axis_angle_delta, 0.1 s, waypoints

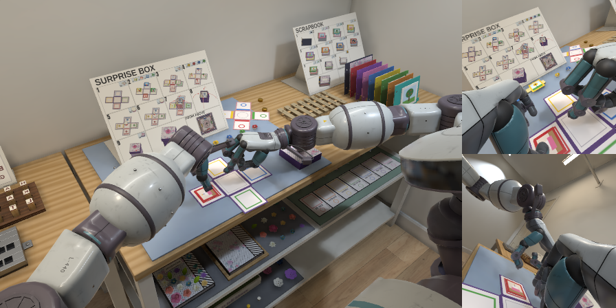R 742 -11 892, 29 65 -71, 27 66 71, 0, tips 30 54 100, 26 60 154, 8 54 93. L 764 70 878, -2 -21 -98, -98 20 -2, 35, tips 23 -20 140, 23 -97 142, 8 -54 93. Base. Camera 106 455 1548, 64 -47 -61, -60 -80 0

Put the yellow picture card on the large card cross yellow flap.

right position: 0.1 -0.6 1.4; rotation: 0.01 0.00 -1.00 22.6; thumb: 0.0 0.1 0.0; index: 0.0 0.1 0.0; middle: 0.0 0.0 0.0
left position: 6.8 -2.7 0.4; rotation: 0.15 -0.05 -0.99 31.7; gripper: 3.6; thumb: 0.0 0.0 0.0; index: 0.0 0.0 0.0; middle: 0.0 0.0 0.0
base: 0.0 0.0 0.0
